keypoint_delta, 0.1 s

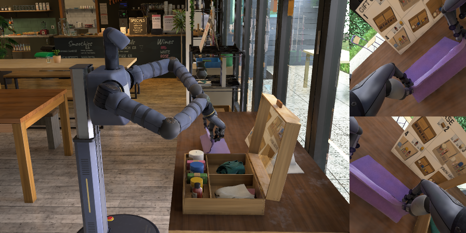R 195 647 1682, -18 98 -1, 98 18 10, 0, tips 15 36 126, 23 51 126, 5 51 125, -10 43 56, -22 42 51. L 180 651 1888, -17 99 1, -98 -17 8, 0, tips 14 -35 126, 23 -49 125, 7 -51 126, -10 -43 56, -22 -42 51. Base. Camera 743, 0 30 95, 100 2 0

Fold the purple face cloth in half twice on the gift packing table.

R518510502496499498487499497t503526489i497488495m500491495r500500500l501499501 L521512500489497502489499502t504474490i497511496m498510494r500500500l500500500 B500500500
